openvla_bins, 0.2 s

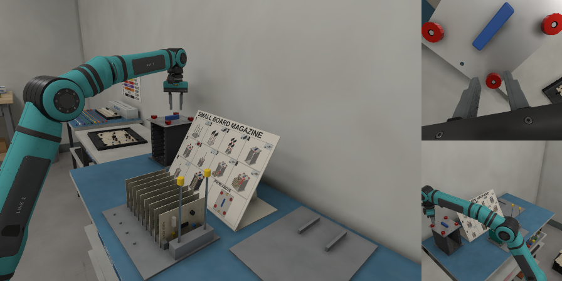R -167 -159 1140, -4 95 31, -99 0 -13, 35. Base. Camera 463, 4 -95 -32

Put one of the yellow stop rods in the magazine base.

131 139 92 125 118 122 82 128 128 128
